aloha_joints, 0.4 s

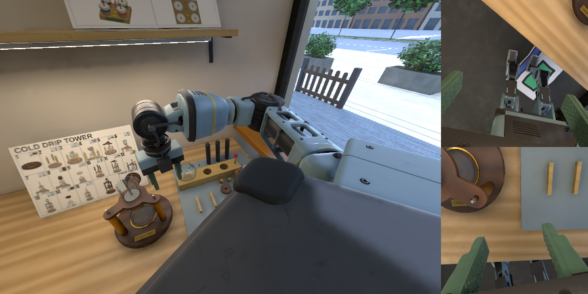R joints 99 47 -82 113 -90 96 -97, 423 -207 258, 1 0 -100, -28 -96 0, 60. L joints 119 37 -64 114 119 -115 87, 328 159 468, 0 0 -100, 0 -100 0, 110. Torso joints 498. Base. Head -50 38. Camera 95 -66 635, 51 -60 -62, -77 -64 0
[2.073, 0.642, -1.122, 1.993, 2.079, -2.009, 1.520, 1.00, 1.732, 0.817, -1.424, 1.974, -1.568, 1.679, -1.700, 0.55, 0.498, 0.000, 0.000, 0.000, -0.874, 0.663]

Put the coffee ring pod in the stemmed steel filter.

[2.079, 0.641, -1.120, 1.993, 2.083, -2.012, 1.523, 1.00, 1.665, 1.092, -1.469, 2.071, -1.624, 1.587, -1.788, 0.58, 0.497, 0.000, 0.000, 0.000, -0.874, 0.661]
